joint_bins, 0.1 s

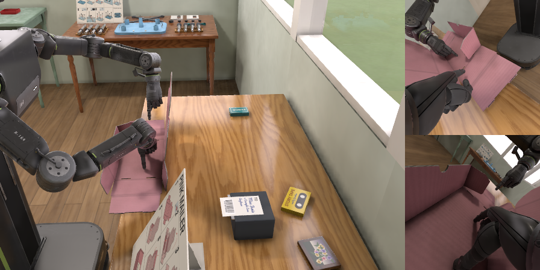R joints 46 24 -60 84 78 -66 -49, 485 -13 792, 0 1 -100, -4 100 1, 58, tips 14 -9 102, 13 86 105, 5 37 62, -9 34 55, -18 33 50. L joints 56 57 -64 92 89 -72 -69, 504 277 848, 15 25 -96, 6 96 26, 0, tips 22 -70 73, 23 -121 82, 5 -34 54, -8 -32 49, -20 -31 46. Torso joints 701. Base. Camera 664 -1098 1567, 3 85 -53, 100 -4 -1

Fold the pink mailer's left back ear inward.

128 128 128 128 128 128 128 136 128 128 128 128 128 128 128 128 128 128 128 128 128 128 128 140 118 117 103 134 128 112 0 128 128 128 128 128 128 128 128 128 128 128 128 128 128 128 128 128 128 128
